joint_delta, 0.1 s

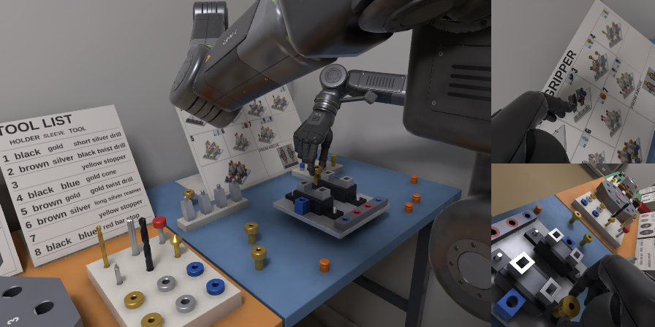R joints 48 19 -49 70 81 -87 -77, 461 -65 95, 0 1 -100, -38 93 1, 16, tips 15 25 124, 15 67 125, 6 45 70, -10 42 62, -22 40 56. L joints 63 8 -35 60 36 -76 2, 660 83 252, 0 0 -100, -91 42 0, 96, tips 15 12 123, 21 -106 124, 4 -106 125, -13 -107 122, -28 -104 102. Torso joints 396. Base. Camera -187 456 425, 84 -42 -36, -46 -88 -4

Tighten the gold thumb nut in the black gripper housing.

R500500500500500500500503t493498500i506501500m500500500r500500500l500500500 L500500500498500501499500t500500500i500500500m500500500r500500500l500500500 B500500500
